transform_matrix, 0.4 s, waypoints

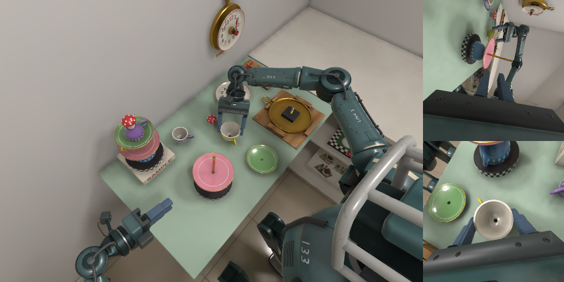R 507 -187 850, -34 49 -80, 82 57 0, 75. L 433 178 962, -4 -97 -26, -1 -26 97, 18. Base. Camera 229 232 1608, 34 -38 -86, -73 -68 1
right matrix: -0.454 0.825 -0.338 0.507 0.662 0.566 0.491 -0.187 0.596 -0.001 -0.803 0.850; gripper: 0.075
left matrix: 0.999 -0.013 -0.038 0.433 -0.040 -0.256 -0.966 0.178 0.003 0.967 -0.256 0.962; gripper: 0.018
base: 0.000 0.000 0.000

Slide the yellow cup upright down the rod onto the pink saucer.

right matrix: -0.262 0.946 -0.193 0.477 0.755 0.325 0.570 -0.173 0.602 0.003 -0.799 0.949; gripper: 0.065
left matrix: 0.999 -0.014 -0.038 0.433 -0.040 -0.256 -0.966 0.178 0.004 0.967 -0.256 0.962
